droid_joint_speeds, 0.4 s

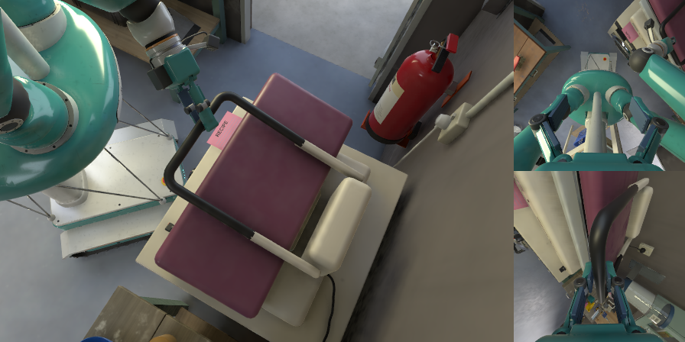R joints -18 20 135 -78 72 40, 401 -298 243, 24 -72 -65, 49 -49 73, 18. L joints -55 20 62 -12 114 52, 304 -4 547, 0 0 -100, 0 -100 0, 96. Torso joints 516. Camera 390 -637 827, 12 35 -93, 96 -28 2

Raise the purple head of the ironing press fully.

[0.04, -0.36, -0.45, 0.18, 0.17, -0.82, 1.00, 0.00, 0.01, -0.01, 0.00, 0.00, 0.00, 0.00, 0.000]
